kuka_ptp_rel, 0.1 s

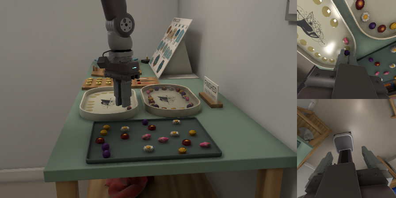R joints -17 10 23 123 0 24 17, 334 -106 234, 0 0 -100, 0 -100 0, 94. L joints 60 49 32 84 1 15 18, 258 527 45, 1 0 -100, 98 -20 0, 15. Torso joints 819. Base. Camera 708 -193 304, -43 86 -28, 89 45 -1

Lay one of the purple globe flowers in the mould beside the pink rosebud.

R: PTP_REL {A1 -0.04, A2 0.01, A3 -0.01, A4 -0.03, A5 -0.02, A6 0.04, A7 0.06}
L: PTP_REL {A1 0.03, A2 1.13, A3 0.06, A4 -0.83, A5 0.01, A6 -0.35, A7 -0.04}
L: GRIP(13.6)
